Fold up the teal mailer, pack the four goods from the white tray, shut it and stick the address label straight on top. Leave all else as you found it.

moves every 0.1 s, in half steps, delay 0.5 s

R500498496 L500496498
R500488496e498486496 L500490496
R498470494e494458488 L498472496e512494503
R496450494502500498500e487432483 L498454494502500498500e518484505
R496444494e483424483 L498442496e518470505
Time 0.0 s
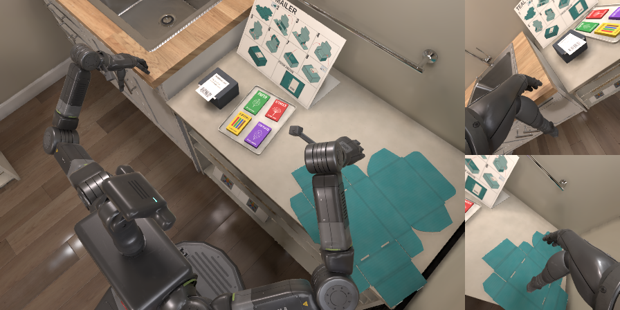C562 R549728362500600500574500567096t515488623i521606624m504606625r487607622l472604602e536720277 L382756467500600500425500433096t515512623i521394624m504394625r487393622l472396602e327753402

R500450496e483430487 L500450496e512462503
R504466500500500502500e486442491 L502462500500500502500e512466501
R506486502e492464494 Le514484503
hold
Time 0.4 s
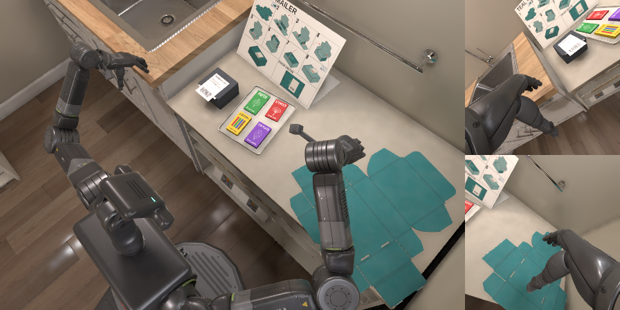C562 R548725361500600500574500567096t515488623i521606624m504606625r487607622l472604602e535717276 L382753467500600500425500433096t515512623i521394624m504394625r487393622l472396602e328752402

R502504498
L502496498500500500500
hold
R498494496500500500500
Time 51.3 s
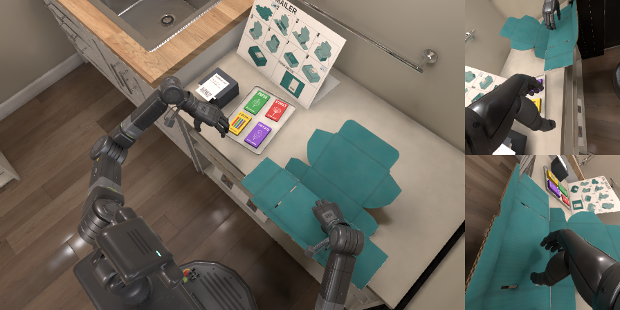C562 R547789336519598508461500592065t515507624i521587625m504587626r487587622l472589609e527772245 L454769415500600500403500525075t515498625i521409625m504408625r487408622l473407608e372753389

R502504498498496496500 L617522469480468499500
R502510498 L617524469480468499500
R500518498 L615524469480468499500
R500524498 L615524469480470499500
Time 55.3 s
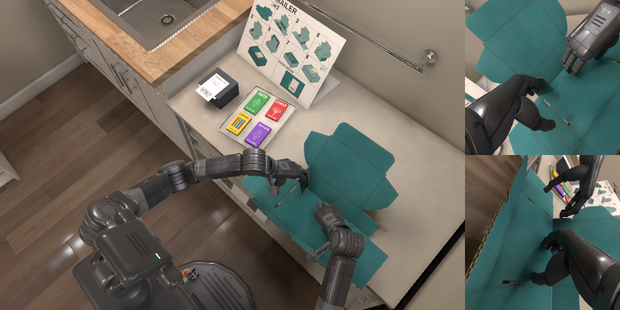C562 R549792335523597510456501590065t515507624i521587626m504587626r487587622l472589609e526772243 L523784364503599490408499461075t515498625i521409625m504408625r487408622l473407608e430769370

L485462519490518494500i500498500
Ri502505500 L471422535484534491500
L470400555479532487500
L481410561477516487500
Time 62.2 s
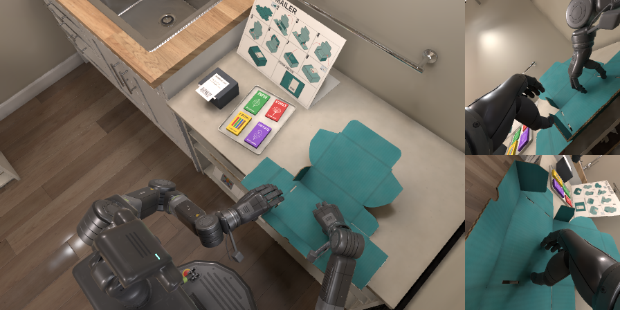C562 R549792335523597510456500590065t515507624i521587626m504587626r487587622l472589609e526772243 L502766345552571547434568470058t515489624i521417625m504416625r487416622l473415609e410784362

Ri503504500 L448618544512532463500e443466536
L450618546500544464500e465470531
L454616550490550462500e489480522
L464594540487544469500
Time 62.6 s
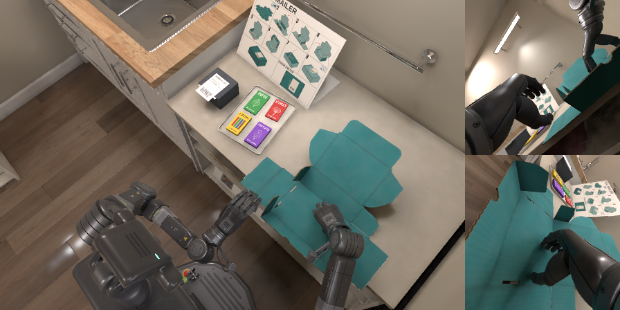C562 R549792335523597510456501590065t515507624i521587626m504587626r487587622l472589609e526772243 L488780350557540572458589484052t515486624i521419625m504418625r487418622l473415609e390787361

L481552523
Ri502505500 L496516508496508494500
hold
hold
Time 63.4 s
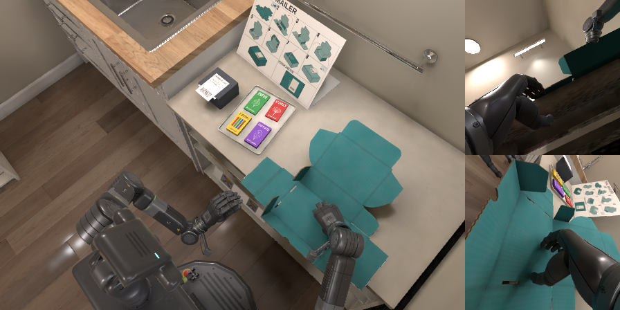C562 R549792335523597510457501590065t515507624i521587625m504587626r487587622l472589609e526772243 L475811361589510545491600496054t515488624i521418625m504418625r487418622l473415609e380780368

L530474537508504506500
L511446522518508511500
Ri503505500 L501424512533512517500
L502416508543516522500
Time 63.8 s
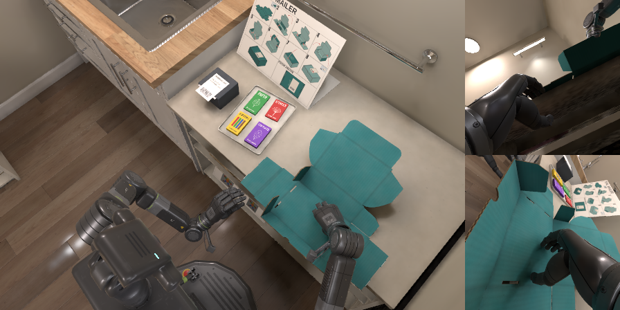C562 R549792335523597510457501590065t515507624i521587625m504587626r487587622l472589609e526772243 L480811365588510546491599496054t515488624i521418625m504418625r487418622l473415609e382780369

L510412502547520532500m500499500
L514412493544522540500m500498500
L519424483529518535500
L521442477513514525500
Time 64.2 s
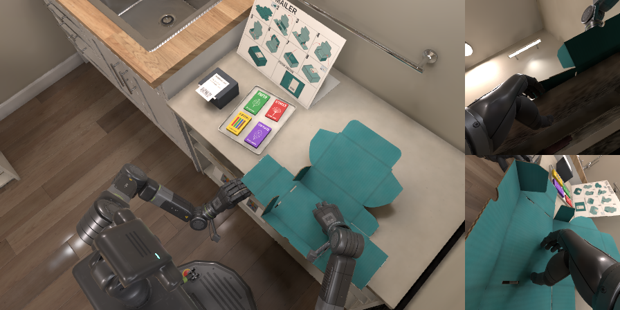C562 R549793335523597510456501590065t515507624i521587625m504587626r487587622l472589609e526772243 L485804371589511544486599504054t515488624i521418625m504419625r487418622l473415609e383777373

L525454475501512518500m500498500
Ri502505500 L527458475499510516500e503472516
L531462471497510516500
L535468467497508516500m500501500
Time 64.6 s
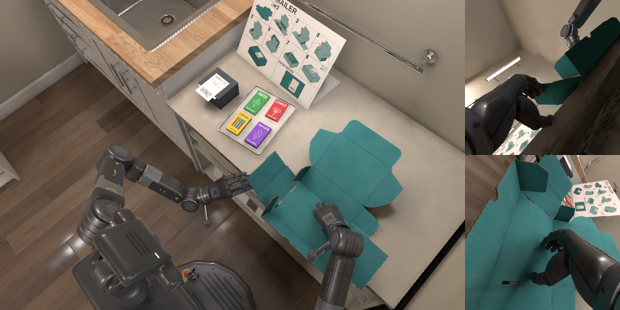C562 R549793336523597510457501590065t515507624i521586625m504587626r487587622l472589609e526772243 L486788371591518537468588534054t515488624i521418625m504419625r487418622l473415609e374761385

L536472462495508516500i500498500
L538474460495508516500
L548480452i500497500
L550488452498504504500
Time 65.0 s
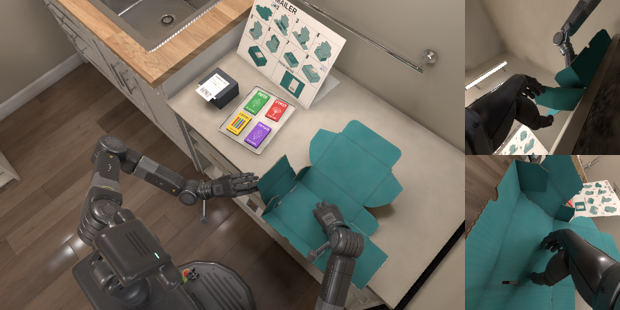C562 R549793336523597510457501590065t515507624i521587625m504587626r487587622l472589609e526772243 L491780366591529531460583539054t515488624i521419625m504417625r487418622l473415609e372753389

L523498479500500498500
Ri502506501 L485506517502498496500e484492501
L458512544502496494500
L450514544502496492500
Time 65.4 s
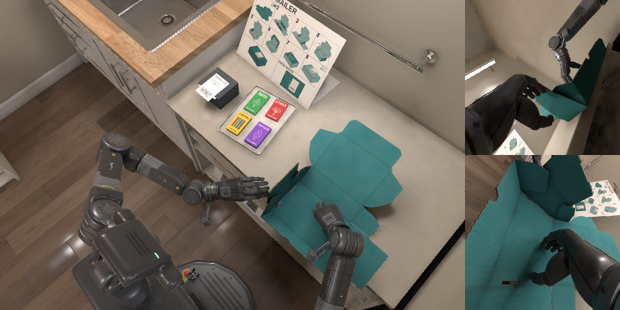C562 R549793336523597510457501590065t515507624i521587625m504587626r487587622l472589609e526772243 L497775359588539525453579539054t515488624i521419625m504418625r487418622l473415609e376752390

L429516523503494488500
L410516496505492484500
L429510487503494486500
L468504491i500501500
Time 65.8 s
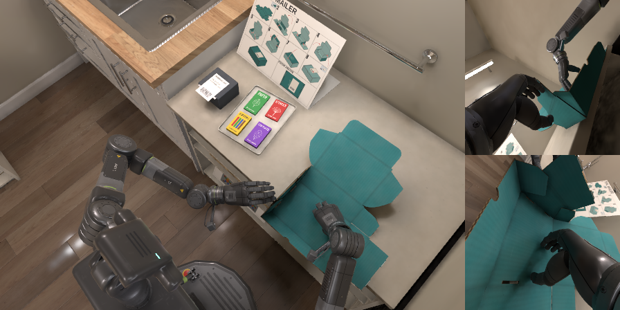C562 R549792335523597510456501590065t515507624i521587625m504587626r487587622l472589609e526772243 L499775356589538526454580539055t515488624i521417625m504418625r487418622l473415609e380755390

hold
L504502502
Ri502506499
L510496500500498508500t500495500i500506500m500505500r500505500l500505500
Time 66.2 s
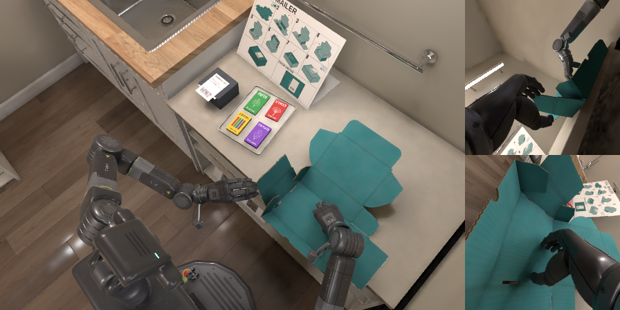C562 R549792335523597510456501590065t515507624i521586626m504587626r487587622l472589609e526772243 L485777359591530530460582539055t515488624i521417625m504418625r487418622l473415609e369751389

Ri503506499 L522486493501498522500i500510500
L531474487501498532500t500495500i500505500m500505500r500505500l500505500e504496504
L535470483502498536500t500496500i500505500m500505500r500505500l500505500
Ri502505501 L535470481502498536500t500497500m500505500r500505500l500505500
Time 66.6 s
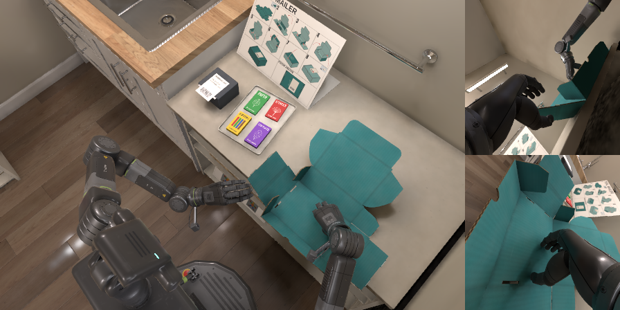C562 R549792335523597510456501590065t515507624i521587626m504587626r487587622l472589609e526772243 L483777359591528531461583539055t515488624i521418625m504418625r487418622l473415609e367751388

L537470482500498538500t500497500
L541468486500500540500i500502500m500501500
L544470490498500542500t500490498i500506499m500502499
L546470492498500542500t499500500i501500500m499500500
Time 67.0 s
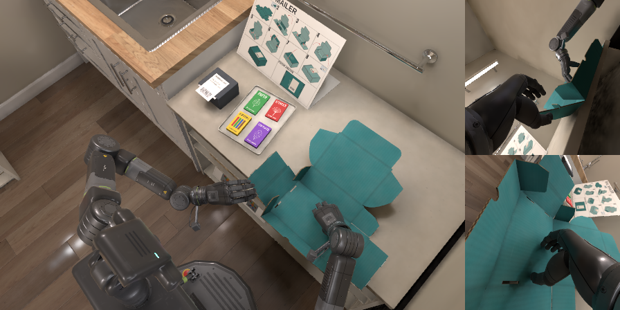C562 R549793335523597510457501590065t515507624i521587624m504587626r487587622l472589609e526772243 L488774357584543533446575539042t515482624i521426625m504425625r487424622l473422609e368751389

L550470494496502544500t500501500i500498500m500500501
L560468503496504548500t500503501m500499500
L569466513494506550500
L571468523492508548500
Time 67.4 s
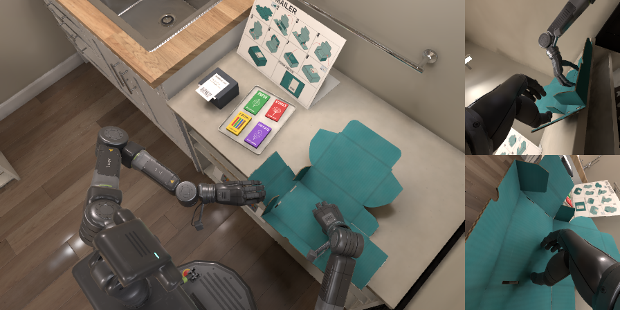C562 R549793335523597510457501590065t515507624i521587625m504587626r487587622l472589609e526772243 L494770354573560533431561539035t515479624i521429625m504428625r487428622l473425609e376746393

L569474533490512544500e578384493
L568482541488516539500e569398483
L564494553487520533500e561438481
L561506560489524528500e557488484
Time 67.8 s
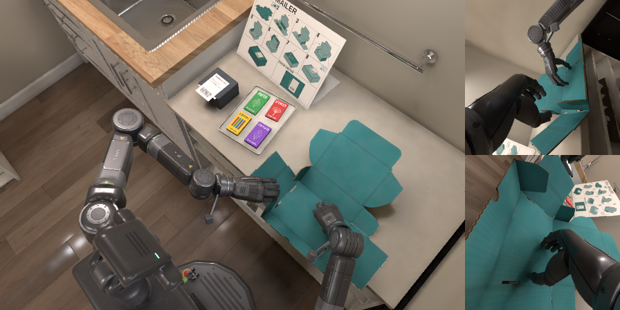C562 R549793335523597510456501590065t515507624i521587625m504587626r487587622l472589609e526772243 L503765354553579532417539540035t515478624i521429625m504428625r487428622l473425609e395731399

L557522568489530526500e557530486
L555534574491538524500
L547546570493538520500
L530550545494526510500
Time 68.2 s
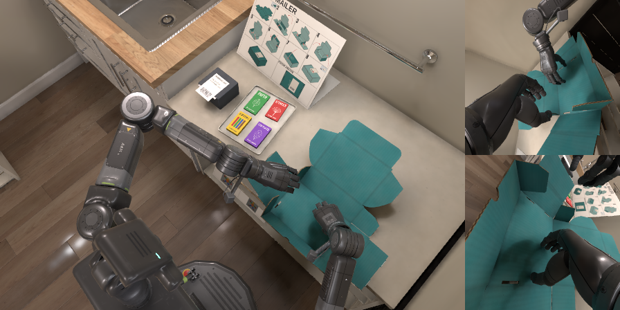C562 R549793335523597510456501590065t515507624i521587625m504587626r487587622l472589609e526772243 L517761361528593522413515547035t515478624i521428625m504428625r487428622l473425609e414707397

L515550521
L506546508
L506546506
L506546506
